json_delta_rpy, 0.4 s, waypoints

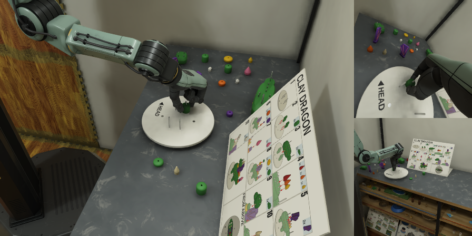R 528 -295 51, 0 0 -100, 96 28 0, 10, tips 20 37 148, 21 77 150, 8 54 76, -14 52 68. Base. Camera 251 -992 715, 24 68 -69, 94 -34 -1

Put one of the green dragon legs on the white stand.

{"arm": {"position": {"x": -0.2, "y": 0.0, "z": 0.2}, "grip": 0.11, "thumb": {"thumb_x": -0.2, "thumb_y": -1.9, "thumb_z": 0.1}, "index": {"index_x": -0.2, "index_y": 2.9, "index_z": 0.2}, "middle": {"middle_x": 0.0, "middle_y": 0.0, "middle_z": -0.1}, "ring": {"ring_x": 0.0, "ring_y": 0.1, "ring_z": 0.0}}}
